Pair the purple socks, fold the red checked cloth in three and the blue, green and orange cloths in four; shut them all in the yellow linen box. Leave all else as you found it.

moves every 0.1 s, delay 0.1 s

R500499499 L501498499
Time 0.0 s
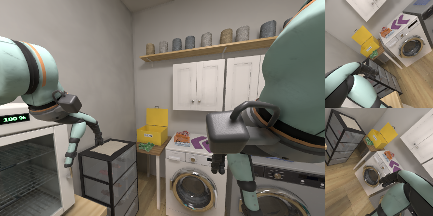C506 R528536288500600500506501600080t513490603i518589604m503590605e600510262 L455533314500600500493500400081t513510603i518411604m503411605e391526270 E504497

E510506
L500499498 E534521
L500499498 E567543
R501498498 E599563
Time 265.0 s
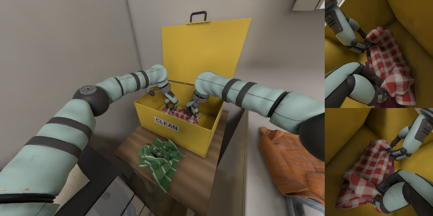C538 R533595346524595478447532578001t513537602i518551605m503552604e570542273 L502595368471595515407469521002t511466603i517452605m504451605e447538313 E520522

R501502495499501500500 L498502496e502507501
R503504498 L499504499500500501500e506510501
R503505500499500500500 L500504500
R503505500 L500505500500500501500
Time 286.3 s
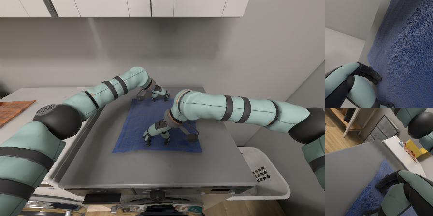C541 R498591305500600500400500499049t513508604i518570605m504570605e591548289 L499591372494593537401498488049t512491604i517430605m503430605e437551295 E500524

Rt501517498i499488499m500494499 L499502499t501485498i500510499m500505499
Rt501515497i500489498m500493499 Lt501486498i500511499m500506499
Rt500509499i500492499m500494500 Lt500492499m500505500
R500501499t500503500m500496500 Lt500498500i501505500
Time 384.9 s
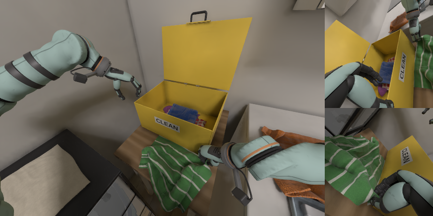C538 R533602296510599509430500572001t513534603i518547604m503550605e613543249 L466553338499600506404501474042t513488604i518433605m503434605e390529286 E520522

R500499497 L505518480505515501500t500501500m500499500
L509521485505513501500
R499499498 L513524491505511499500
R499499498 L515525493505511498500
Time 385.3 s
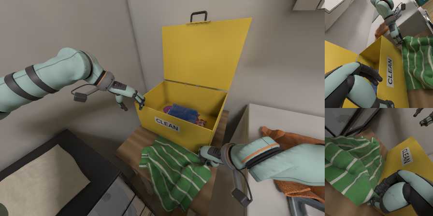C538 R533602295510599509430500572001t513534603i518547604m503550605e613543249 L469562331500599516400500495044t513489605i518433605m503432605e387531283 E520522

L515525494505510499500
R500498498 L515525494505510499500
R500498497 L515525493504510498500
L514525493505510498500
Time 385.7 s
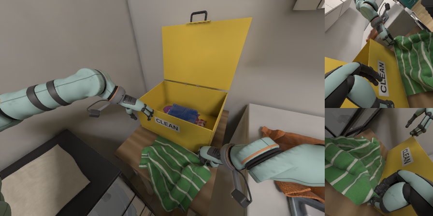C538 R532602295510599509430501572001t513534603i518547604m503550605e612543249 L476574328505597523401502512044t513489605i518433605m503432605e388535286 E520522

R499499498 L514523493505509498500
L509513496503505499500
L503503498501502500500
hold
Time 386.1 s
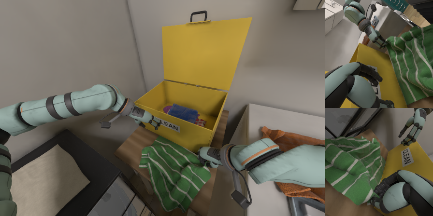C538 R532602295510599509430501572001t513534603i518547604m503550605e612543249 L481583326510596528403504524044t513489605i518433605m503432605e390539289 E520522

hold
Le502496502
Re500500500 Le503490501
Le503489500
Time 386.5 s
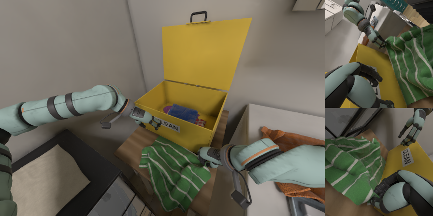C538 R532603295510599509430500572001t513534603i518547604m503550605e612544249 L481584327510596527403504524044t513489605i518433605m503432605e390539289 E520522

Le504491501
Le504491501
hold
hold
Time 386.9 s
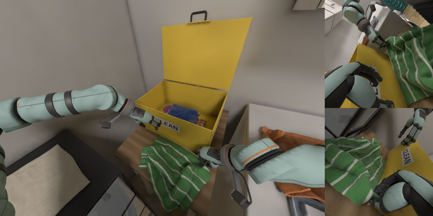C538 R532602295510599509430501572001t513534603i518547604m503550605e612543249 L481583326510596528403503524044t513489605i518433605m503432605e390533288 E520522

hold
hold
R499499499 L505509499501503499500
R498500500 L509520499503506499500
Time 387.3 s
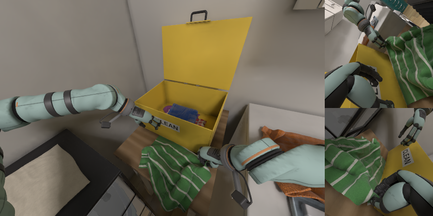C538 R532602295510599509430500572001t513534603i518547604m503550605e612543249 L481584326511595528403504525044t513489605i518433605m503432605e390533288 E520522

R498500501 L510524500504506499500e508510511
R498500501 L510523500504506498500e509510511
R498499500 L511522499504507498500
R498500500 L510522499503506499500
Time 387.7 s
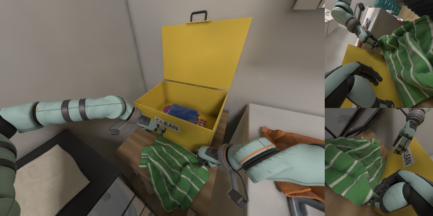C538 R531603295510599509430501572001t513534603i518547604m503550605e611544250 L486595327516594531406504534044t513489605i518433605m503432605e393537292 E520522

R497500501 L508519501502504499500
R497500500 L506517502
R497500500 L504516502
R497500501 L504516501
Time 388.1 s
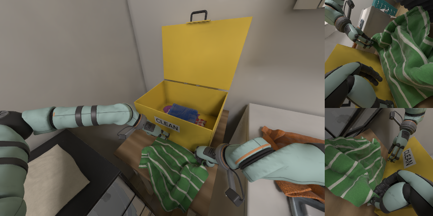C538 R529603296510599509430501572001t513534603i518547604m503550605e610544251 L489604328519593533408505539044t513489605i518433605m503432605e396543296 E520522

R497501501 L505516501
R497501500 L504514502
L503508501
L501502499
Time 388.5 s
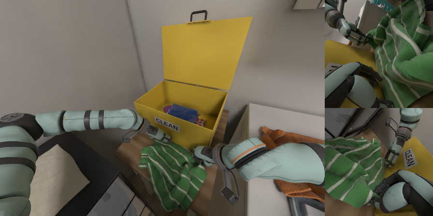C538 R528604296510599509430501572001t513534603i518547604m503550605e609545253 L491611329519593532408505539044t513489605i518433605m503432605e399547298 E520522

R500498499
hold
hold
hold
L501498500
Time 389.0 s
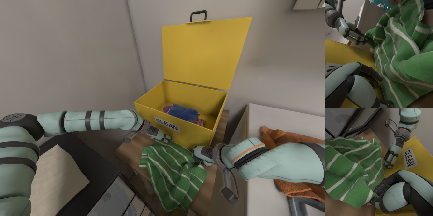C538 R528604297510599509430500572001t513534603i518547604m503550605e609545253 L491612329519593533408505539044t513489605i518433605m503432605e399547298 E520522

hold
hold
hold
L501501499
L501504500
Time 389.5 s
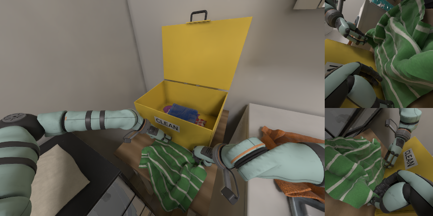C538 R528604297510599509430500572001t513534603i518547604m503550605e609545253 L491612329519593533408505539044t513489605i518433605m503432605e399547299 E520522

L501507500
L501508500
L501506499
L500505499
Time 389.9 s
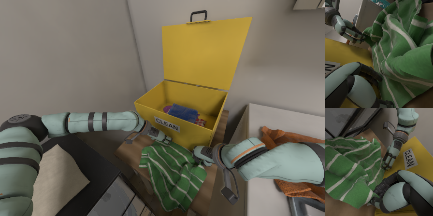C538 R528604297510599509430500572001t513534603i518547604m503550605e609545253 L491615330518593533408504539044t512489604i518433605m503432605e400549300 E520522

L500503500
hold
L500502500t503500500
Li501499500
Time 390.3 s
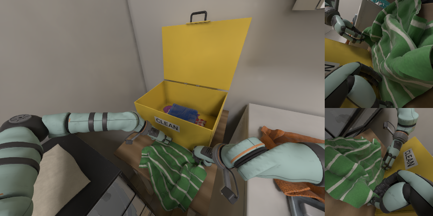C538 R528604297510599509430500572001t513534603i518547604m503550605e609545253 L491615330518593533408504539044t511489604i517433605m503432605e400550300 E520522

Li501499501
L500501499t503500501
Lt504500501
hold
L500502499t502497500i500502500m500501500
Lt502491499i500506499m500503500
